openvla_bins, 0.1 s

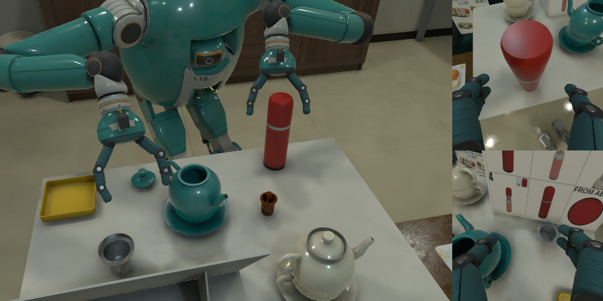R -173 68 753, 27 96 -4, -89 24 -39, 99, tips 0 -58 146, 12 58 147, -12 57 147. L 131 -105 984, 1 100 -1, -100 2 9, 124, tips 0 71 146, 12 -70 146, -12 -70 146. Base. Camera 1450, 0 -77 -64

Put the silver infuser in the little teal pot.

118 140 126 128 133 134 184 128 124 126 128 134 126 128 135 127 128 128 128 128 128 128 251 128 128 128 128 128 128 128 128 128 128 128 128
